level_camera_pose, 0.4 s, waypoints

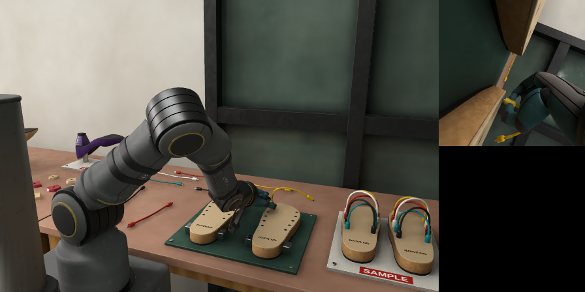R 148 403 907, 87 44 22, -22 -7 97, 0, tips 14 29 90, 16 46 92, 5 38 52. Base. Camera 454, 0 26 97, 100 1 0
R537601477587544522478493597000t500500500i500500500m500500500 B500500500

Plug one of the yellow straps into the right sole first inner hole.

Rt505526481i506477480
